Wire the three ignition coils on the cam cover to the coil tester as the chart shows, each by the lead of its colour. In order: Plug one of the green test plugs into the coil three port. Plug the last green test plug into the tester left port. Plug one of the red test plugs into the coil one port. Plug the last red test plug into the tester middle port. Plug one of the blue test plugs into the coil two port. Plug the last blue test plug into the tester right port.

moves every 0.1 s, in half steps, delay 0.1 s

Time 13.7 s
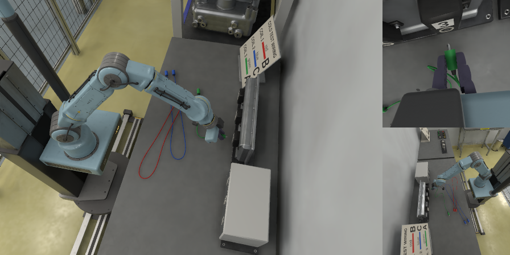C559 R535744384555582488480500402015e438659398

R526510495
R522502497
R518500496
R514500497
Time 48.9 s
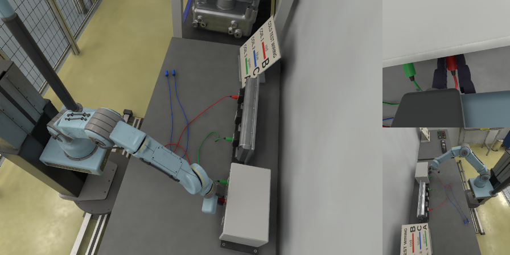C559 R529748316555583489480500402015e434667349

hold
R500500500500500500500
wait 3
R500500500500500500515
R500500500500500500513
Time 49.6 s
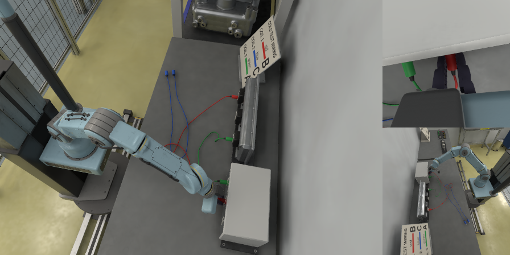C559 R529748316555583489480500402015e434667349

hold
hold
R496494501
R487478505
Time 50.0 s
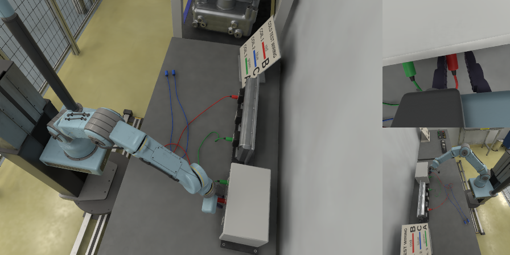C559 R529747316555583489480500402028e434667349

R475458513501498502500
R462442524
R456442543500496500500
R455460577500488500500
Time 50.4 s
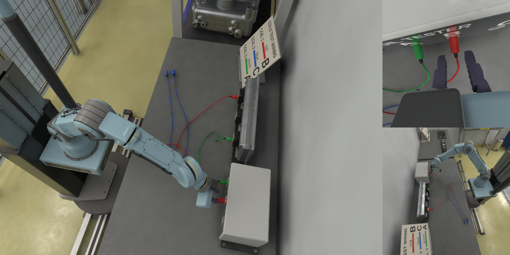C559 R523737320555583489481500402028e429659352

R458482604500478500500
R463496614500470500500
R467504617501462502500
R469508617501458502500
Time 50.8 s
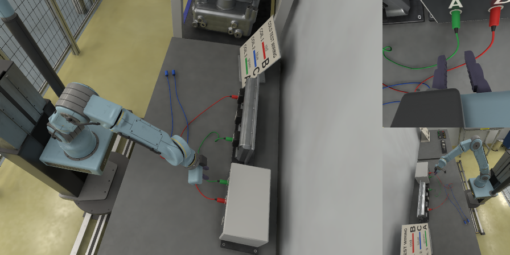C559 R514734343556583500499500400028e418649359

R467508619500456500500
R465506620500456500500
R467508619503456501500
R467508617503456501500
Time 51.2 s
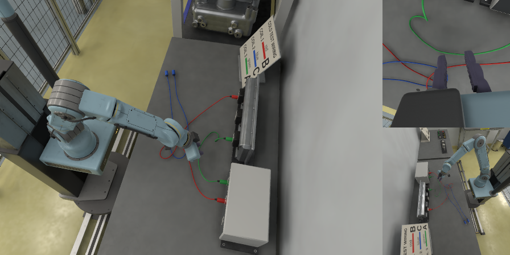C559 R507735369553583517532499405028e413646360

R467508617500456500500
R465506620500456500500
R465508618502458499500
R466508616502458499500
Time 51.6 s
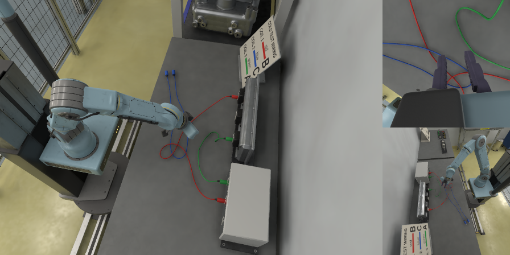C559 R500737396544583534561500421028e413646360

R465506618500456500500
R465506618501456502500
R464506616501458502500
R465506614500458500500
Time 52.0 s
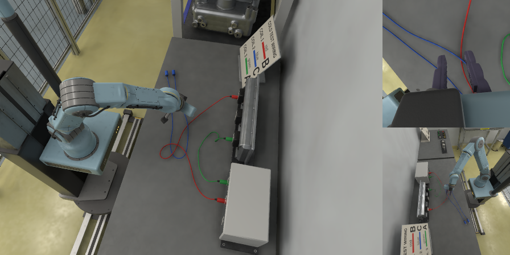C559 R493738422530583547584500445028e419648364

R464506616500456500500
R463506614500456500500
R463506614502458499500
R462506615502458499500
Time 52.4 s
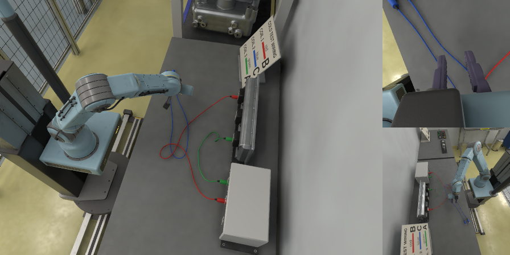C559 R485740448514583554597500476028e428652371

R465508612500460500500
R465516612500464500500
R468528604500470500500
R473542594500480500500
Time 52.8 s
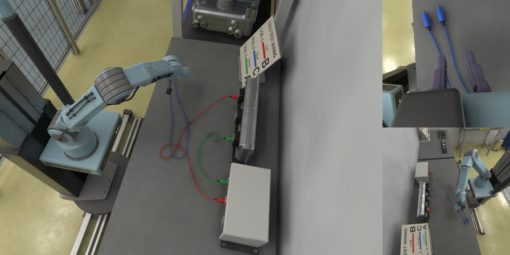C559 R477743473497583556600500505028e438659383

R481550574500490500500
R489548546
R494536525502500499500
R497518510
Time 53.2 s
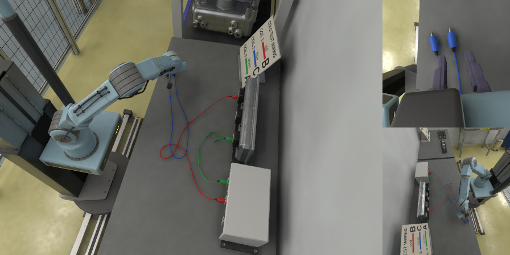C559 R474753487493583555599500512028e445667396

R501504502
hold
hold
R498512513
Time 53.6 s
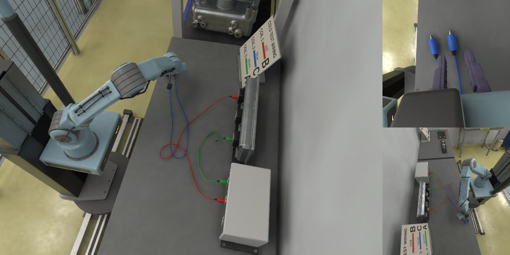C559 R474754488493583556599500512028e446668398

R499526528
R499536532500498500500
R500534523
R499530515
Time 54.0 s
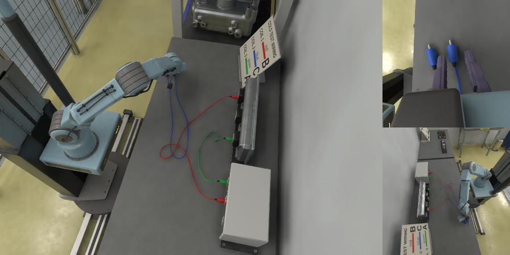C559 R474760493493583556599500513028e448672402

R501522510
R501512504
hold
hold
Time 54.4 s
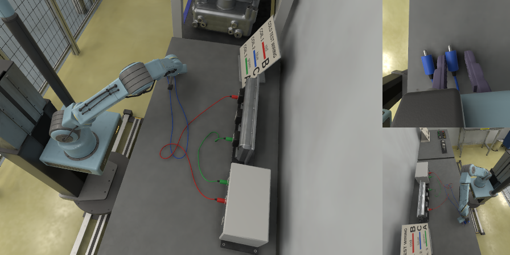C559 R474764495493583556599500513028e450675405

R500500500500500500472
hold
hold
hold
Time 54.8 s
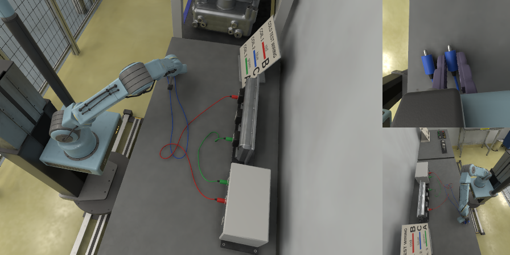C559 R474764495493583556599500513016e450675405

hold
hold
hold
hold
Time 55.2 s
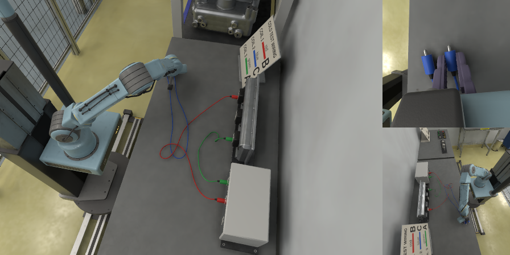C559 R474764495493583556599500513015e450675405

R502482499
R503460497
R507438491500504500500
R514424485498510501500
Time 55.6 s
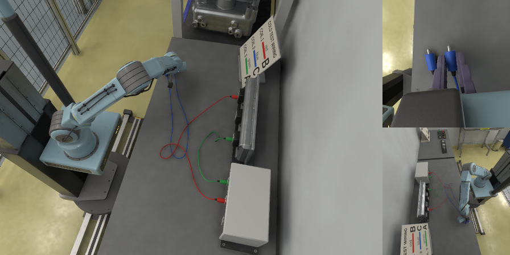C559 R474758494493583556599500512015e449673404

R524414472500524500500
R534418463500538500500
R543436447500548500500
R550458438500552500500
